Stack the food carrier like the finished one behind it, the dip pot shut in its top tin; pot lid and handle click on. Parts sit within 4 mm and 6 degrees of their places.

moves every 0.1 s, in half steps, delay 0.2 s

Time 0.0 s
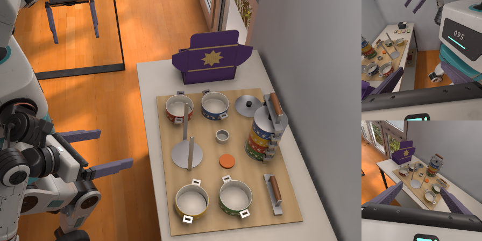C555 R460706370566555552568485429128e391736314 L414721487520560422404497473128e348730562

hold
B501500497
B504500488
B509500475
B513500462
R501500498 B517499452
L501500498 B520499443
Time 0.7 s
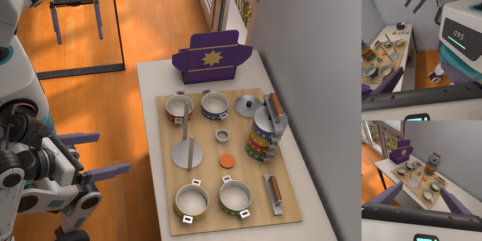C555 R459706366568555548565485425128e388736313 L419721486516560421402497478128e355730563

B523499435
R500502500 B525498429
B526498425
B526498424
B526498424
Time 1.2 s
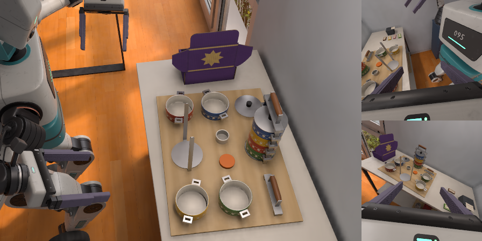C555 R451706348578555530545485412128e370736314 L441721473497560420400497502128e394730564

B526498427
B524499432
B521499438
B518499446
B515499457
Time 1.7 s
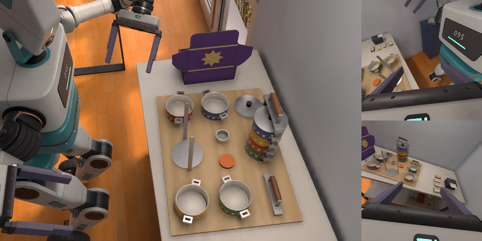C555 R437706330583555508519485403128e350736319 L461721454475560424404497529128e442730553

B511499468
B507500480
R500500500 B503500492
R502498501 L500500503
hold
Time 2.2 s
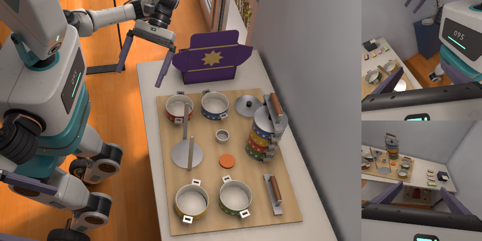C555 R429706323584555497507485401128e339736325 L469721442465560428409497541128e466730542

R500500500
hold
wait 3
R504496498
R512490492497500500500
R520484488497498500500
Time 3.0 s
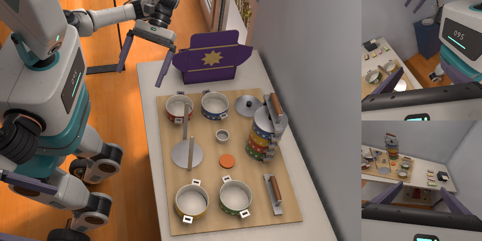C555 R429706323583555497507485401128e339736325 L469721443465560428409497541128e466730542

R531480484497498500500
R541476482494498500500
R552472481494496500500
R564468480494496500500
R576470481494496500500
